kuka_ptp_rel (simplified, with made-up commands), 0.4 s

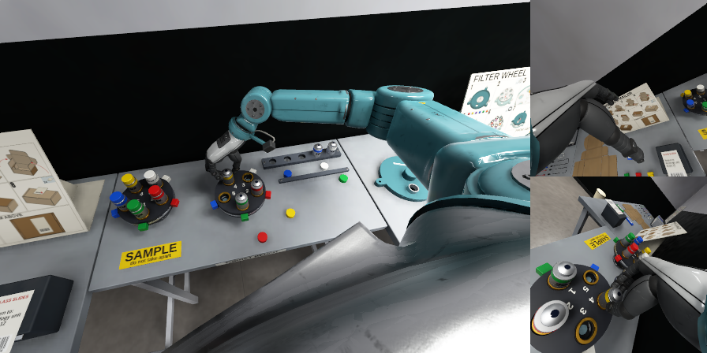R joints 67 44 -76 96 88 -54 -31, 469 -130 117, 0 -1 -100, 26 97 -1, 24, tips 14 27 124, 24 65 126, 6 66 126. L joints 108 58 -49 97 80 -112 33, 446 351 529, 0 0 -100, -100 0 0, 96, tips 15 12 123, 21 -106 124, 4 -106 125. Torso joints 393. Base. Head -31 54. Camera 104 -38 590, 51 -31 -81, -52 -85 0

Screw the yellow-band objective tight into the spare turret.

R: PTP_REL {A1 -17.39, A2 -3.13, A3 16.29, A4 15.25, A5 -45.46, A6 -15.26, A7 59.30}
R: GRIP(8.7)
L: PTP_REL {A1 -0.13, A2 0.11, A3 0.01, A4 0.10, A5 0.02, A6 0.10, A7 0.00}
